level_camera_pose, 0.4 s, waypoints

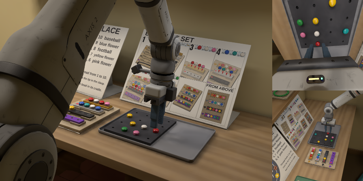R 90 371 853, -1 100 -1, 48 1 87, 29. Camera 419, 2 31 95, 100 -8 0
R523593463499600499548501587029

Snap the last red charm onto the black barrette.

R523598463500600499549501587029
